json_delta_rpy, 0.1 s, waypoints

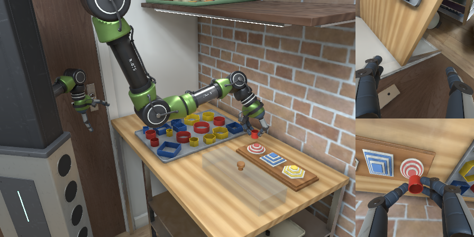R 378 -665 107, 23 -14 -96, 52 85 1, 22, tips 0 -20 145, 12 20 147, -12 19 146. L 457 78 100, 53 -27 -80, -76 27 -60, 126, tips 0 75 145, 12 -74 147, -12 -74 147. Base. Camera -713 -603 682, 88 21 -43, 21 -98 -4

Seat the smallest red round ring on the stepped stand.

{"right": {"position": {"x": -0.9, "y": -10.2, "z": -5.6}, "rotation": {"roll": -0.4, "pitch": 0.0, "yaw": -0.1}, "grip": 0.07, "thumb": {"thumb_x": 0.0, "thumb_y": 7.3, "thumb_z": -2.1}, "index": {"index_x": 0.0, "index_y": -6.2, "index_z": -1.6}, "middle": {"middle_x": 0.0, "middle_y": -6.0, "middle_z": -1.5}}, "left": {"position": {"x": -0.1, "y": 0.9, "z": -0.1}, "rotation": {"roll": 0.1, "pitch": 0.0, "yaw": 0.3}}, "base": {"forward": -0.1, "left": -0.3, "turn_left": 0.0}}
